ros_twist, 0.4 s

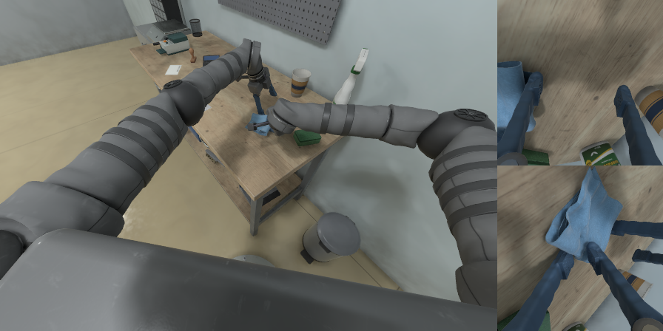R 650 6 938, 68 13 -72, 58 50 64, 20. L 791 37 939, 28 -30 -91, 86 -34 38, 105. Camera 91 12 1416, 57 9 -82, 16 -99 0

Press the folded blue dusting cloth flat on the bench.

right_twist: {linear: {x: -0.054, y: -0.063, z: 0.084}, angular: {x: -0.02, y: 0.00, z: 0.21}}
right_gripper: {position: 0.036}
left_twist: {linear: {x: 0.000, y: 0.000, z: 0.000}, angular: {x: 0.00, y: 0.00, z: 0.00}}
left_gripper: {position: 0.105}
